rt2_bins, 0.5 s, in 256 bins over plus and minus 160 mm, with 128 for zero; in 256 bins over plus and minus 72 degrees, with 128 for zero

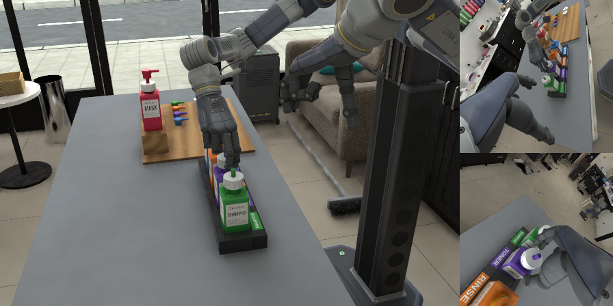R 478 188 159, 0 0 -100, -8 100 0, 61, tips 14 9 124, 24 84 125, 6 84 125, -10 40 66, -21 39 59. L 381 447 351, 0 0 -100, -48 87 0, 96, tips 15 12 123, 23 -106 124, 6 -106 125, -10 -40 66, -21 -39 60. Base. Camera 683 1043 627, -22 -86 -46, -96 26 -3

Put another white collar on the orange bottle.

0 127 119 154 128 128 158 94 129 128 128 128 128 128 128 128 128 128 128 128 128 128 129 128 128 128 128 128 128 0 128 128 128 128 128 128 128 128 128 128 128 128 128 128 128 128 128 128
